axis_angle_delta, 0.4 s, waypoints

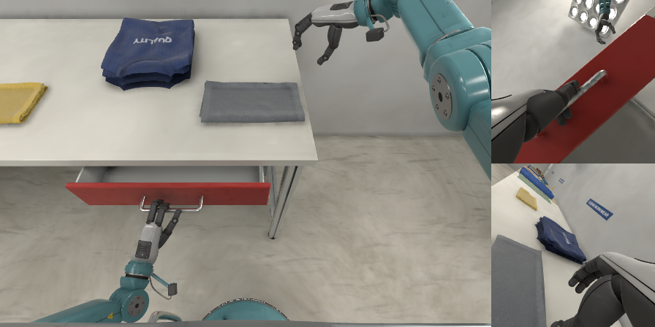R 734 -163 961, 15 21 -97, 55 80 26, 57, tips 15 11 124, 21 83 126, 4 83 126. L 409 223 661, 84 -11 -54, -53 7 -84, 0, tips 65 -95 80, 23 -80 104, 4 -84 111. Base. Head 0 56. Camera 160 0 1299, 56 0 -83, 0 -100 0

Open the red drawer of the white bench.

right position: 0.0 0.1 -0.1; rotation: -0.09 -0.11 -0.99 0.9; gripper: 5.6; thumb: 0.0 0.0 0.0; index: 0.0 0.0 0.0; middle: 0.0 0.0 0.0
left position: -1.3 0.0 -0.2; rotation: 0.31 -0.57 -0.76 0.5; thumb: 0.0 -0.1 0.1; index: 0.0 0.5 -0.1; middle: 0.0 0.0 0.0
base: 0.0 0.0 0.0
